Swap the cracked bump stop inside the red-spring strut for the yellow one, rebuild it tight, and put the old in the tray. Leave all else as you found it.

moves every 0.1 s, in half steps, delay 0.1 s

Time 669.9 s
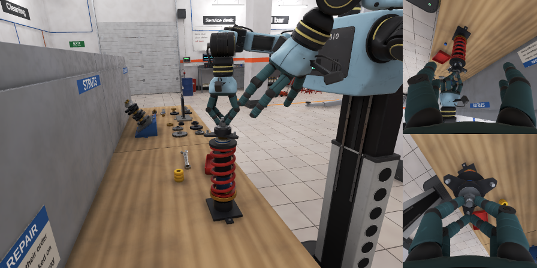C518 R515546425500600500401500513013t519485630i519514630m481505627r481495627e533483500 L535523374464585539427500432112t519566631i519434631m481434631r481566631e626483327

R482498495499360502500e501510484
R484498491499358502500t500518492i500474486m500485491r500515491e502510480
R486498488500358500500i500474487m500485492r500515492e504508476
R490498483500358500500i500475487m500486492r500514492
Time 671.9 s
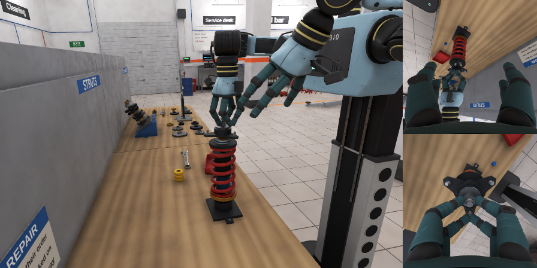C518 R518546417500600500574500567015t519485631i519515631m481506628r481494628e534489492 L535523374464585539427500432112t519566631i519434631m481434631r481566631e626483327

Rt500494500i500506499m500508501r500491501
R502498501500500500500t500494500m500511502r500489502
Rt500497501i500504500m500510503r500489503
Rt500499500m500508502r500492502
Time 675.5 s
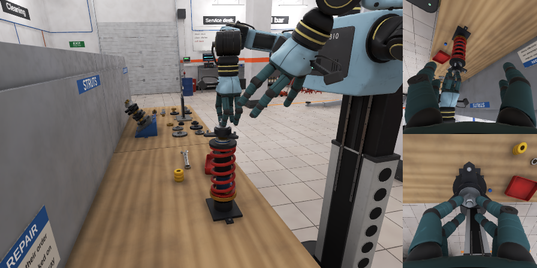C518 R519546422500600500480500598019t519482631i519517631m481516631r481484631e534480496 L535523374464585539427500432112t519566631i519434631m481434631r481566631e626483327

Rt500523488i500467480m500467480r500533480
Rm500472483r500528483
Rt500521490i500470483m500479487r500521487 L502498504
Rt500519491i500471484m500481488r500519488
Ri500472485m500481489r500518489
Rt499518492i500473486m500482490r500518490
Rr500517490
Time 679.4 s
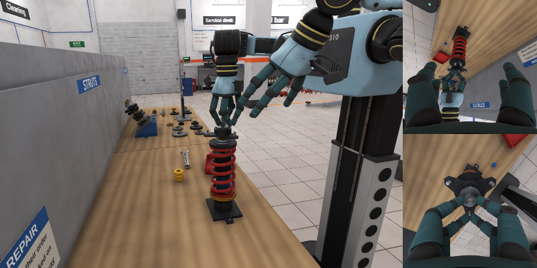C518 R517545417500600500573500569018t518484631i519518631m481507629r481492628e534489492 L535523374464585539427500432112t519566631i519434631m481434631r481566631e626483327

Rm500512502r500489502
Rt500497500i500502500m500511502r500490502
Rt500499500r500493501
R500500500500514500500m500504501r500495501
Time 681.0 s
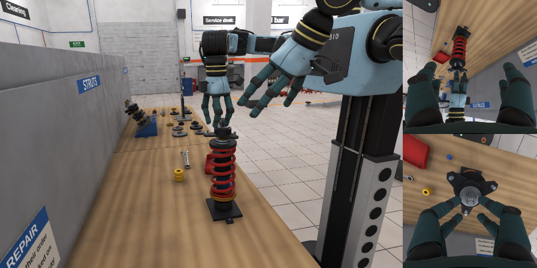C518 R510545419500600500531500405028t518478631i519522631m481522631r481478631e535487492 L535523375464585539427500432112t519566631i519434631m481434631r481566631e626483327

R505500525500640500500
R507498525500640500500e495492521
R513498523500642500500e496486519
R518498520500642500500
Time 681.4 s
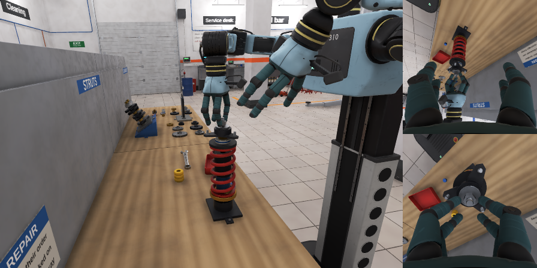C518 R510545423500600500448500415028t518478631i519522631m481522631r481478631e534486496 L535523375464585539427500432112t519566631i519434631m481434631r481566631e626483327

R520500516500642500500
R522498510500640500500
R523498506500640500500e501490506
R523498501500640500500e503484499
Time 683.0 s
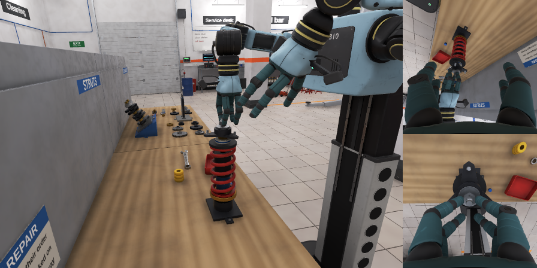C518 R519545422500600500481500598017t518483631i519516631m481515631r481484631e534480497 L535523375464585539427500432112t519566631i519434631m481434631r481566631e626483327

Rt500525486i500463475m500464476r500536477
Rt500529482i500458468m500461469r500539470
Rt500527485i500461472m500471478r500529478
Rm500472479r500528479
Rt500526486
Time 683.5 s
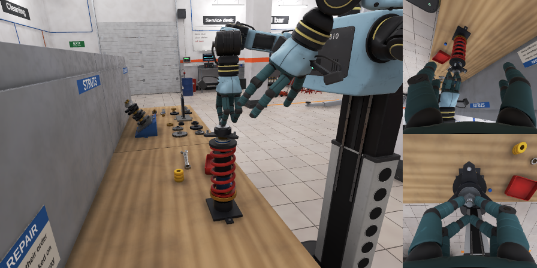C518 R519546422500600500481500598012t519486629i519514630m481504626r481495626e534480496 L535523374464585539427500432112t519566631i519434631m481434631r481566631e626483327

Ri500461473m500472480r500528480
hold
R501498506499486502500i500462473m500473480
R500496510499462502500
R497496515500428500500t500525487i500462474m500474481r500527481
R492496519500396500500e498504511
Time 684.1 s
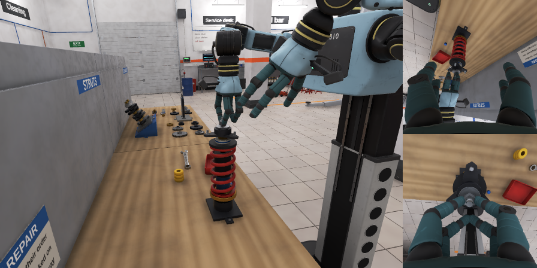C518 R519546422500600500467500595012t519486629i519514630m481504626r481494627e534481497 L535523374464585539427500432112t519566631i519434631m481434631r481566631e626483327

R489496519500376500500t500524488i500463476r500526482e498504511
R486498517500368500500e498508511
R483498515500364500500i500464476m500475482e497514508
R480498511500364500500t499524488i500464477m500475483r500525483e499510502
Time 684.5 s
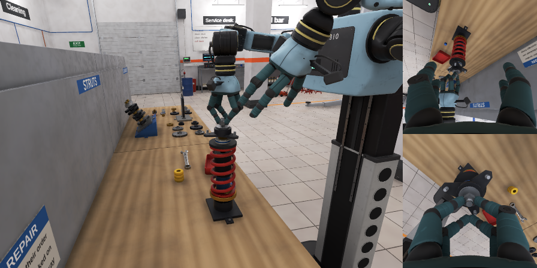C518 R517546425500600500412500547012t519485629i519513630m481504626r481494627e534482499 L535523374464585539427500432112t519566631i519434631m481434631r481566631e626483327

R479498505497364501500i500465477m500476483e498514499
R480498501499364502500t499523488e500510493
R481498496500364500500t500523489m500476484r500524484e502512487
R483496493500364500500e502512480
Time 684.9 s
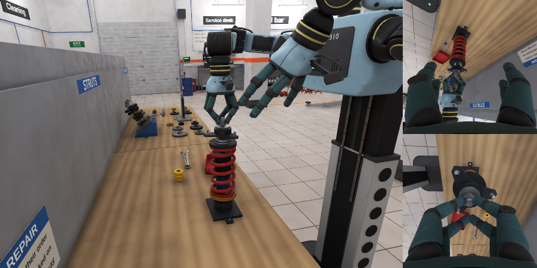C518 R513546425500600500406500465012t518485629i519514630m481504626r481494627e533484500 L535523374464585539427500432112t519566631i519434631m481434631r481566631e626483327

R485496490500362500500e503512478
R489498488499362502500e504506476
R493498485499364502500i501466478m500477484
R497498483500364500500
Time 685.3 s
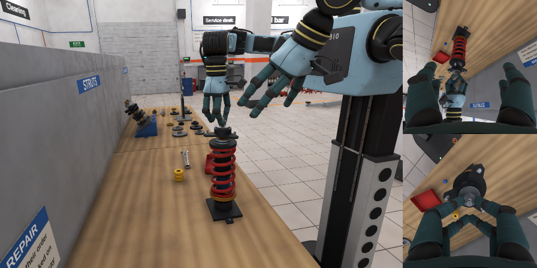C518 R510546422500600500464500407012t519485630i519514630m481504627r481494627e534486496 L535523374464585539427500432112t519566631i519434631m481434631r481566631e626483327

R501498484500364500500t500522489i501467479m500478485r500523485
R505498482500362500500t500521490r500522486e507506476
R507498486500374500500i501467480m500478486e506502480
R510498490500394500500i501467480e506500485
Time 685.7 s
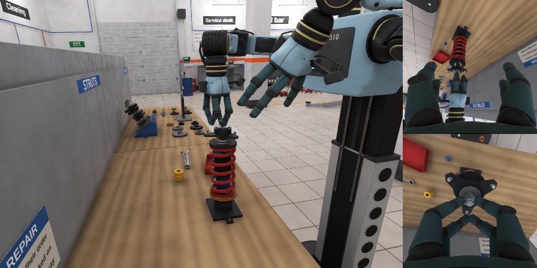C518 R510545418500600500545500411012t519486630i519514630m481504627r481494627e535487492 L535523374464585539427500432112t519566631i519434631m481434631r481566631e626483327

R509492494499426502500i501467480
R506480499499460502500
R502468501
R502462504t499520491i501468481m500479487r500521487
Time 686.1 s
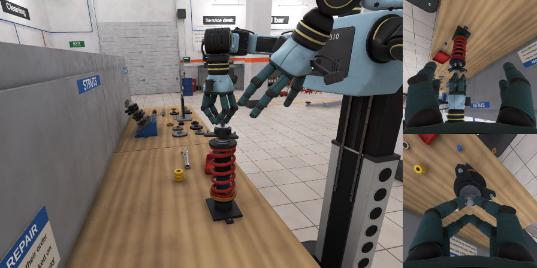C518 R511544417500600500578500437012t519486629i519514630m481504627r481494627e535487491 L535523374464585539427500432112t519566631i519434631m481434631r481566631e626483327

R501462503
R502464504
R502472504
hold
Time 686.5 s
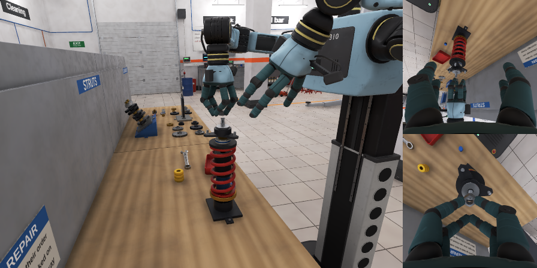C518 R511537417500600500578500437013t518486630i519514630m481504627r481494627e535484491 L535523375464585539427500432112t519566631i519434631m481434631r481566631e626483327

Rt501519492i501469482m500481488r500520488
R503498502i501469482
Ri501469482
Rt500518492i501470483r500519489
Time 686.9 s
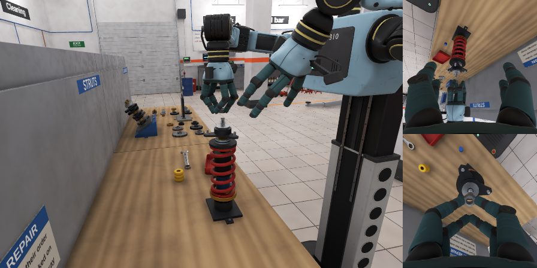C518 R511536417500600500578500437013t519485630i519514630m481504627r481494627e535483491 L535523374464585539427500432112t519566631i519434631m481434631r481566631e626483327

Ri501471483m500482489r500518489
Rt500517492i501471484m500483490r500518490
R503502502i501472484r500517490
Ri501472484
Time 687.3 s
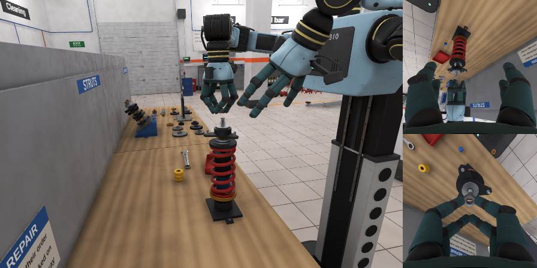C518 R511536417500600500578500437013t519485630i519514630m481504627r481494627e535483491 L535523374464585539427500432112t519566631i519434631m481434631r481566631e626483327

Rt500517493i501472485m500484490
Ri501472485m500483490
Ri501472484
hold
R500498507i501472485m500484491 L501502506
R491494523 L501518516
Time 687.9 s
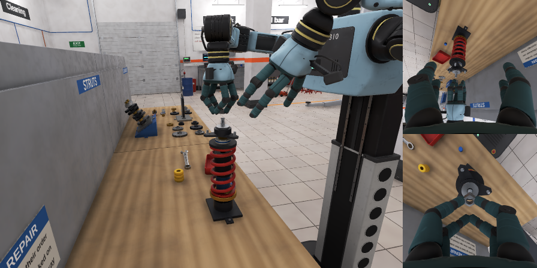C518 R511536417500600500578500437013t519485630i519514630m481504627r481494627e535484490 L535523374464585539427500432112t519566631i519434631m481434631r481566631e626483327

R480488547500498500500t499516493i501473485r500516491 L498542530
R465480580e487488561 L497572551500502500500
R455476605500496500500i501473486e486488580 L494594566
R447476619500496500500t500516493i501473486e491488591 L493608573e447510503
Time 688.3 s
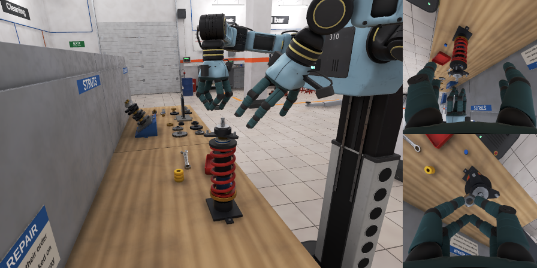C518 R507534426499600500578500438013t518485630i519514630m481504627r481494627e534483497 L534532380464585539427500432112t519566631i519434631m481434631r481566631e624483327

R448482622501494498500i501473485e497494590 L494612576499502502500e435514506
R453506618501494498500 L493612578
R461538609501494498500 L490608578502504501500
R475576592500494500500 L480592579e408522524
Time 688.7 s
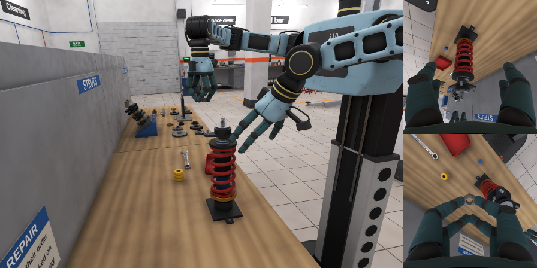C518 R498533447500600500581500441013t518485630i519514630m481504627r481494627e533482514 L532552393465585539426500433112t519566631i519434631m481434631r481566631e613484328

R486602573500494500500 L470572579
R499620550502494501500 L461546578
R508626534502494501500e504550522 L454528575
R514630522e504548512 L449512571
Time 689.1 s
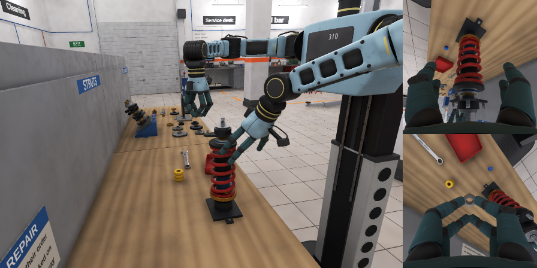C518 R495552459500600500583500444013t518485630i519514630m481504627r481494627e534490525 L526564407466585540425501434112t519566631i519434631m481434631r481566631e597487334

R518630512500496500500e503548502 L446504568
R522630507500496500500 L453498558
R521630505500494500500 L461496546t500494500i500506500m500506500r500494500
R524630504 L478498529t500488500i500512500m500512500r500488500
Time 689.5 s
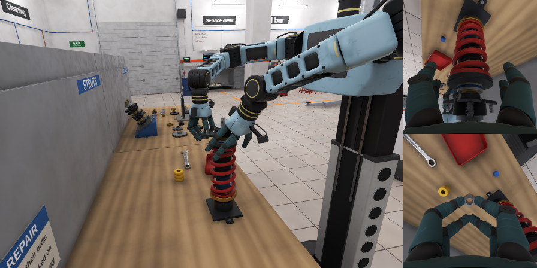C518 R498575461500600500584500446013t518485630i519514630m481504627r481494627e534499526 L517566418466585540425501434112t519566631i519434631m481434631r481566631e583488342

R522630503499496502500 Lt500488500i500512500m500512500r500488500
R522630503499496502500 Lt500489500i500511500m500511500r500489500
R522628503499496502500e511560466 L503498499t500489500i500511500m500511500r500489500
R519616504499496502500 Lt500489500i500511500m500511500r500489500
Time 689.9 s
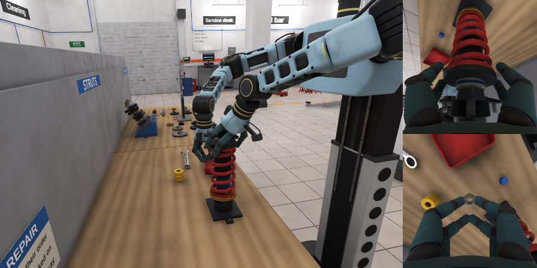C518 R501599462501600500586499448013t518485630i519514630m481504627r481494627e536510523 L515566421465585540425500434089t519552631i519447631m481447631r481553631e580488345

R515598503 Lt500489500i500511500m500511500r500489500
R509576501 Lt500489500i500511500m500511500r500502500
R507558500 Lt500494500i500510500m500510500r500489500
R504546501 Lt500479496i500535494m500536494r500463494
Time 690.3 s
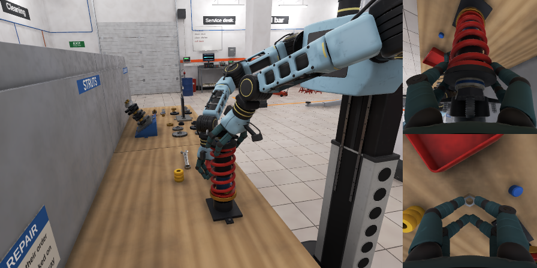C518 R503616462500600500586499450013t518485630i519514630m481504627r481494627e538519518 L515566421465585540425500434071t519542631i519455631m481454631r481549631e580488345

R503536499 Lt500463490i500555481m500556481r500441481
R502522501 Lt500459487i500561474m500561474r500437474
R502508501 Lt500462488m500561474r500439475
Li500561473
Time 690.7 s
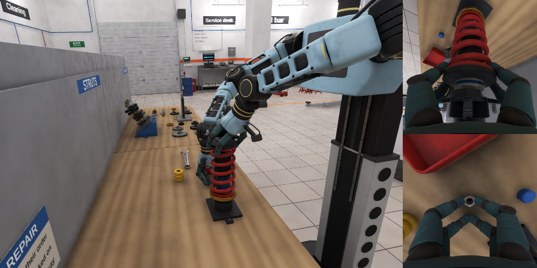C518 R504622462500600500586500450013t518485630i519514630m481504627r481494627e540523514 L515566421465585540425501434066t519538630i519456631m481456631r481544631e580488345

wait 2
Rt500509497i500485494m500491496r500509496
Rt500501500i500500501m500499500r500499500
Rt500498500i500502500m500502500r500498500
Rt500496500i500504500m500504500r500496500
Rt500496500i500505500m500504500r500497500
Ri500504500
Rt500497500i500504500m500502500
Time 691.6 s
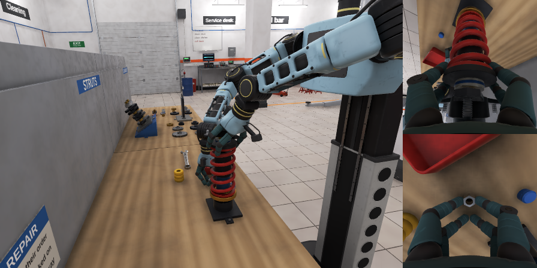C518 R504623462500600500586500450018t518482630i519516630m481508628r481490628e540523514 L515566421465585540425501434066t520538630i519456631m481456631r481544631e580488345

Ri500504501r500499500
Rt500497501i500504501
Rt500497501
R504488501i500504501 L506488499
R504468501 L506472499
R517442497495498504500t500487500i500513500m500518502r500484502 L506452499
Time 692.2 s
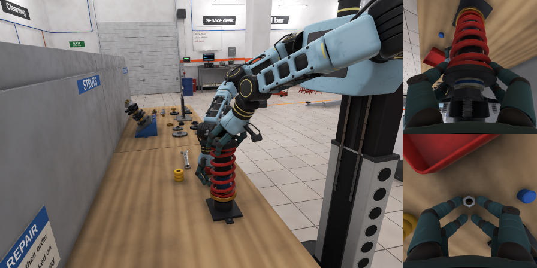C518 R504622462500600500586500450025t518479630i519520630m481510628r481489628e540523515 L515566421465585540425501434066t520538630i519456631m481456631r481544631e580488345

R540416491486498510500t500476500i500523500m500532503r500470503e488450567 L506430499
R565404486475496515500t500473500i500527500m500537503r500464503e497444590 L507412500
R580400482469498517500i500521500m500528501 L508384498
R579400474464496517500m500516500r500484500 L507374497e518452495
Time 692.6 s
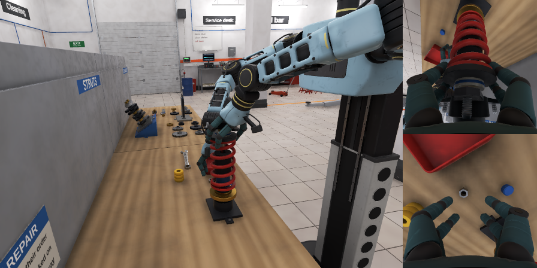C518 R508610461495600493587501451064t518458631i519538631m481534631r481466631e538516526 L514558421465585540425501434066t520538630i519456631m481456631r481543631e582485344

R574398463463496518500 L507370497e516454499
R558396450460496519500 L507374497e513458502
R539398439460496519500m500502500 L504376498e512460503
R522402433460496519500r500499500 L503378499e511462505
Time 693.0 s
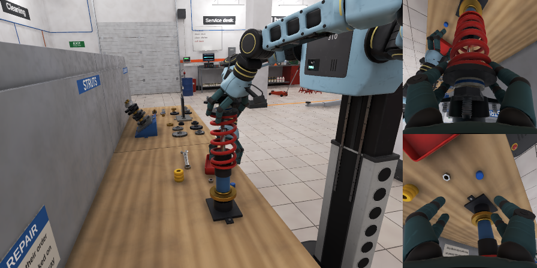C518 R521592454484594471588501452084t518449631i519550631m481549631r481451631e541509540 L515537420465585540425500434066t520538630i519456631m481456631r481543631e585477343

R511406427463496518500 L502378501e507466507
R506420434468498515500 L502378501e505464511
R503438449475498512500 L504376501e505460513
R504462469484498509500 L504378501e504462515
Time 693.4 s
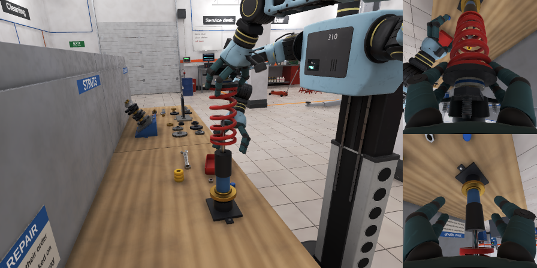C518 R523575441475583451589500454085t518449631i519550631m481550631r481450631e542508542 L515518420466585540425501434066t520538630i519456631m481457631r481543631e588470343

L506380502e500464517
R502492497 L506394492e504472512
L507416476e511482502
L511444452e521498488
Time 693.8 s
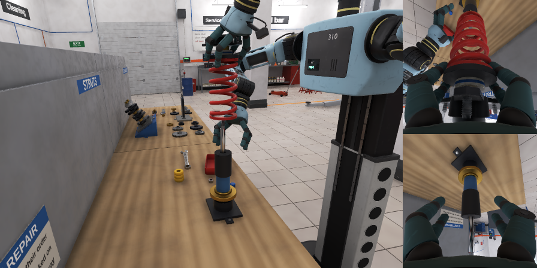C518 R523571437472579445589500455085t518449631i519550631m481550631r481450631e542508542 L515499420466585540425501434066t520538630i519456631m481457631r481543631e589464345

L514468427e532512471
L518484406e543520462
L520490393e549524461
L521492391e549526463
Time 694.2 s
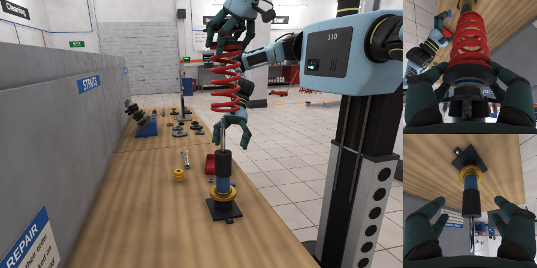C518 R522571437472579445589500455085t518449631i519550631m481550631r481450631e542508542 L516493409465585540425501434066t520538630i519456631m481457631r481543631e594465341

L521492391e546526468
L522490397e543524473
L521490403e539522478
L518490418e530516484
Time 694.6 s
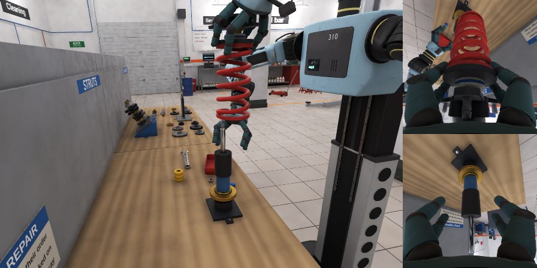C518 R522571437472579445589500455085t518449631i519550631m481550631r481450631e542508542 L519493389465584541425501434066t520538630i519456631m481457631r481543631e604471334

L515490440e518510491
L510490464e508504496
hold
hold
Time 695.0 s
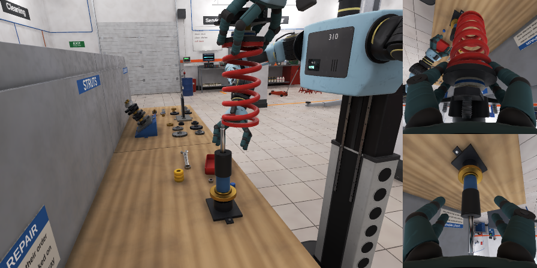C518 R522571437472579445589500455085t518449631i519550631m481550631r481450631e542508542 L521493376465585541425501434066t520538630i519456631m481457631r481543631e609474331

L505488503
hold
L506488502
hold
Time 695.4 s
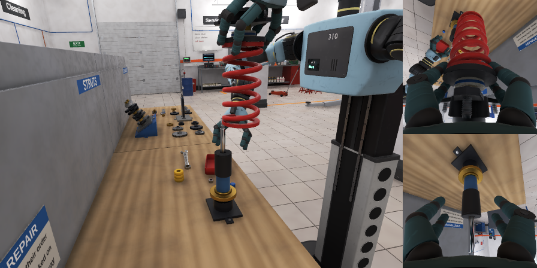C518 R522571437472579445589500455085t518449631i519550631m481550631r481450631e542508542 L521493375465585540425501434066t520538630i519456631m481457631r481543631e609474331

R505498503
R505498503 L508488506
hold
hold
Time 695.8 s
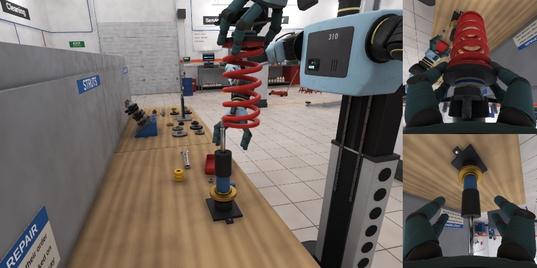C518 R522571437472579445589500455085t518449631i519550631m481550631r481450631e542508542 L521493375465585540425501434066t520538630i519456631m481457631r481543631e609474331

hold
hold
R496498488 L505488503
R488498472
